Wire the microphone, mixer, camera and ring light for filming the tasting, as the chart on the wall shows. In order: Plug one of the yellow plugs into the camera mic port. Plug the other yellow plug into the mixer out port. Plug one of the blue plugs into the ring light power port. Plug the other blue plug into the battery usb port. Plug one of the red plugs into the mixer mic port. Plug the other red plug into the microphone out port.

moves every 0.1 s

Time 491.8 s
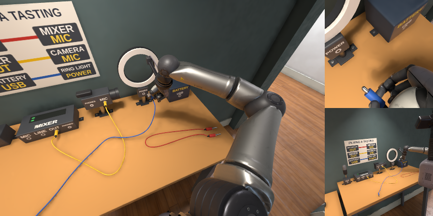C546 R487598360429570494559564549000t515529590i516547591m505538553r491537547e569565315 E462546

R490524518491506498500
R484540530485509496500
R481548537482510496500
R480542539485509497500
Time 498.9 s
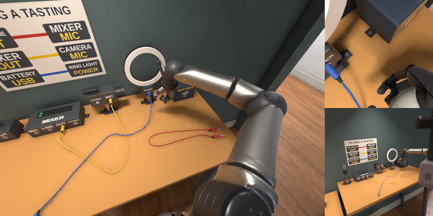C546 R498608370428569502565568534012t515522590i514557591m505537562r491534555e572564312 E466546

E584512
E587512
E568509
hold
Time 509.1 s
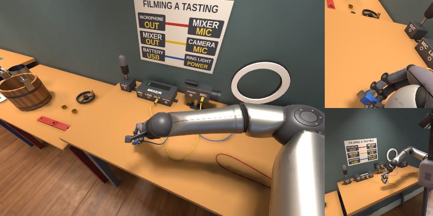C545 R479617320471593477471514595002t513532604i523546605m506547605r491536547e569554291 E507546

R561499497481529499500
R561499497480529499500t506533480i494484492m498482489
R561499497480529499500
R561499498480529500500
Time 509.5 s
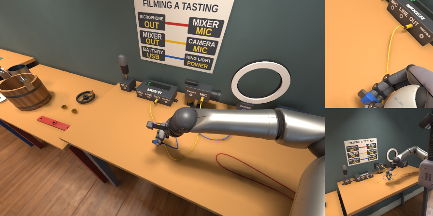C545 R496616319463588469498533594003t513532604i519548605m506547605r491536547e582554283 E507546

R561498497481529500500
R561498497481529500500
R562499497482529501500t504532482m498484491
R563498497483529504500
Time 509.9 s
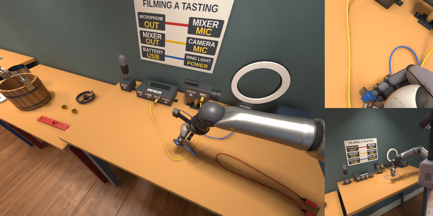C545 R519615318449579465531554578002t516532604i518549605m506545605r491536547e594556272 E507546

R564499496487529509500
R564499495491529513500
R563499494495529516500
R562499493497528518500t501533481
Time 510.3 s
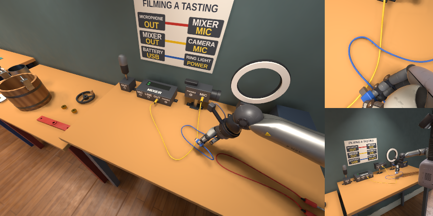C545 R539614317428566478544567560002t516532604i518549605m506545605r491536547e605562254 E507546

R560499494498528518500
R560500494498528518500
R560500494498529518500
R560500494498529519500t500532481
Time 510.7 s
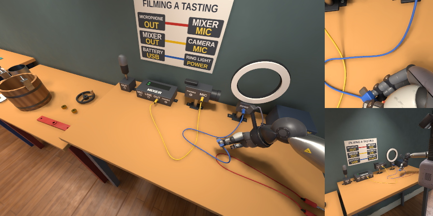C545 R559614316413549503546578543002t516532604i518549605m506545605r491536547e610572234 E507546

R560500494498529519500
R560499493498529519500
R559499493497528518500e495514464
R559499493497528518500
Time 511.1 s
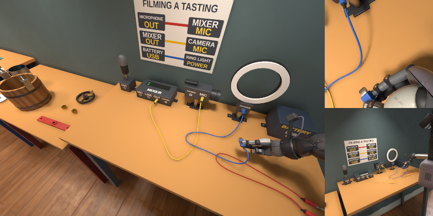C545 R579613315410530531539588527002t515532604i518549605m506545605r491536547e609579220 E507546

R554500494498526517500t499532482m498486492
R546500496498523515500
R535500497499518511500
R525499498499513508500
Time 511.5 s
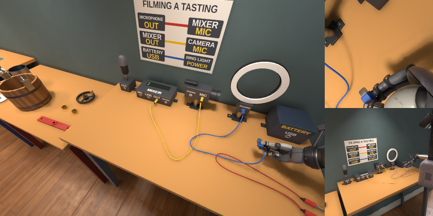C545 R594613314417517553529594516002t515532604i518549605m506545605r491536547e607582213 E507546

R516499499499509505500
hold
R503499500500502501500
R500499500
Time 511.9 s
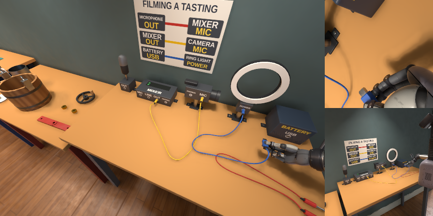C545 R597613314419514557527595514002t515532604i518549605m506545605r491536547e607582212 E507546

Rt499532481
hold
hold
hold
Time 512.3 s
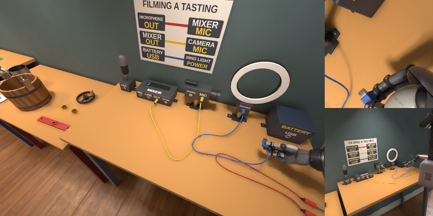C545 R597613314419514557527595514003t513532604i518548605m506547605r491536547e607582212 E507546

hold
R498499501t501532482m498483490
hold
Rt504531483i499484492m498480488
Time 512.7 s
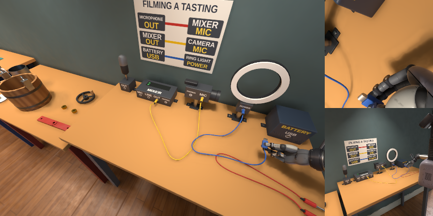C545 R597613314419514557527595514002t508533603i518547605m505549606r491536547e607582212 E507546

hold
hold
Rt508531483i502483492
B498493500
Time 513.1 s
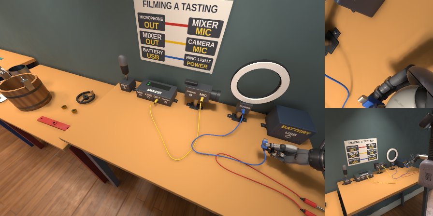C545 R597613314419514557527595514002t507532603i516546604m505548606r491536547e607582212 E507546

B493480500
Ri500486494 B488465501
B485454501
Rt508532482i498489494 B484448501
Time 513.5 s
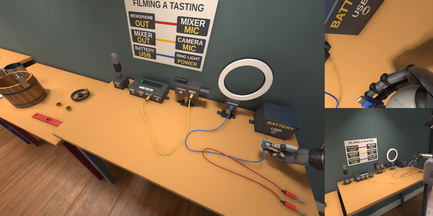C545 R597613314419514557527595514001t507532603i523543604m505549606r491536547e604582213 E507546

Rt509532482i495494497m499479487 B484448501
B485454501
Rt511532483i496491496 B488463501
Ri497488494 B492476501
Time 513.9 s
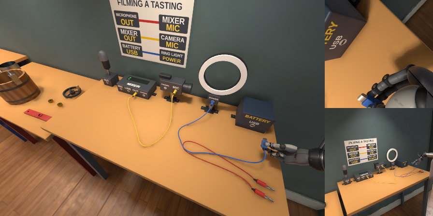C545 R596613315419514557526595515002t509533604i519547605m504549606r491536547e605582213 E507546

Ri497486493
hold
hold
hold
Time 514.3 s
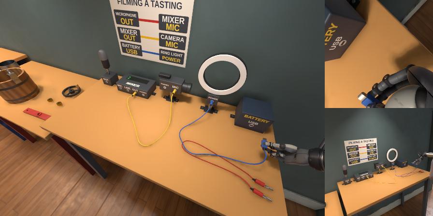C545 R597612314419514557527595514003t510532604i519547605m504548606r491536547e608582211 E507546

hold
hold
Rt509532482i498484492
hold
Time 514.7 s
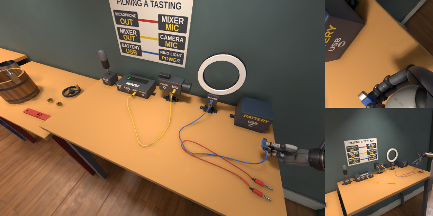C545 R597613314419514557527595514002t512532604i515548605m504546605r491536547e607582212 E507546

hold
Ri503481491m500485490
Rt502533481m500487492 E497500
E480500
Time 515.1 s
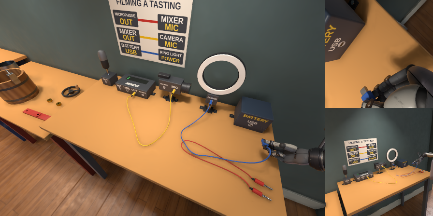C545 R596613315419514557527595515001t517532604i517548605m505543604r491536547e607582213 E506546

Rt499533481i500481491 E450500
E417500
E390500
Rt498533481i499482491 E376500
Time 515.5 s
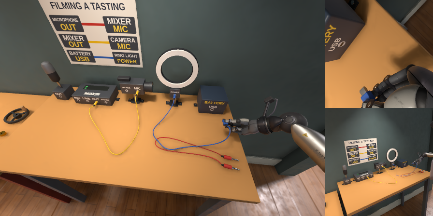C545 R560613344404514524520595523002t517532604i517548605m505543604r491536547e606582252 E486546

E379500
E398500
E431500
Rt498533481i498483492
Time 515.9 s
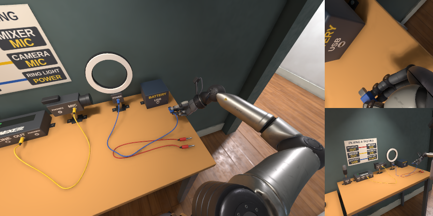C545 R511613358402514485509595529002t515532604i519548605m505545605r491536547e590582291 E463546

hold
hold
hold
hold
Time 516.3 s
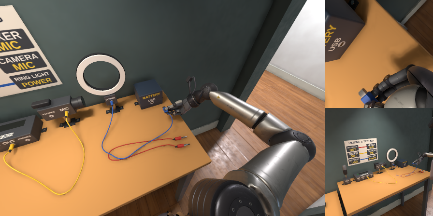C545 R505613358403514480508595529002t513532604i518548605m505546605r491536547e586582295 E460546

hold
R498501501
R492508508497500499500
R483517518494501497500
